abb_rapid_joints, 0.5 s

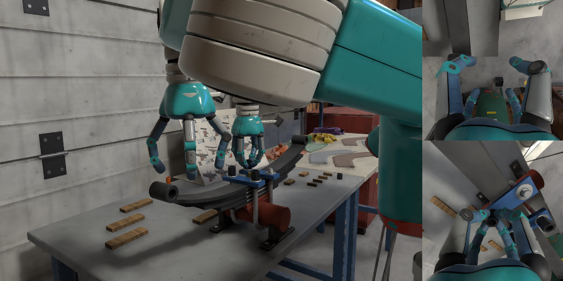R joints 90 20 -67 81 -92 95 169, 450 10 172, -1 0 -100, 2 100 0, 15, tips 0 -15 123, 13 0 122, 0 13 123, -14 0 123. L joints 70 89 -49 118 -73 99 -93, 375 367 257, -1 -1 -100, -78 -63 1, 77, tips 0 45 123, 45 0 123, 0 -45 123, -45 0 123. Torso joints 428. Base. Camera 77 765 381, 54 -83 -17, -84 -54 -3
T_ROB_R: MoveAbsJ [89.7,20.1,-67.4,80.5,-91.7,95.3,168.6], vmax, fine, tool0;
T_ROB_R: g_MoveTo 15.0;
T_ROB_R: Set_thumb [0.0,-15.1,122.7];
T_ROB_R: Set_index [13.0,0.0,122.4];
T_ROB_R: Set_middle [0.0,13.3,123.0];
T_ROB_R: Set_ring [-14.2,0.0,122.8];
T_ROB_L: MoveAbsJ [70.3,88.8,-49.0,117.8,-73.4,98.8,-92.9], vmax, fine, tool0;
T_ROB_L: g_MoveTo 76.7;
T_ROB_L: Set_thumb [0.0,45.0,122.8];
T_ROB_L: Set_index [44.7,0.0,123.2];
T_ROB_L: Set_middle [0.0,-45.2,123.2];
T_ROB_L: Set_ring [-45.3,0.0,123.2];
Set_torso [428.3];
Set_base [0.0,0.0,0.0];

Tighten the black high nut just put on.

T_ROB_R: MoveAbsJ [90.1,20.2,-67.8,80.4,-91.3,95.1,142.7], vmax, fine, tool0;
T_ROB_R: g_MoveTo 25.5;
T_ROB_R: Set_thumb [0.0,-21.0,123.1];
T_ROB_R: Set_index [18.3,0.0,123.0];
T_ROB_R: Set_middle [0.0,19.2,123.6];
T_ROB_R: Set_ring [-20.1,0.0,123.4];
T_ROB_L: g_MoveTo 76.5;
T_ROB_L: Set_thumb [0.0,45.4,122.8];
T_ROB_L: Set_index [44.5,0.0,123.2];
T_ROB_L: Set_middle [0.0,-45.0,123.2];
T_ROB_L: Set_ring [-45.0,0.0,123.2];
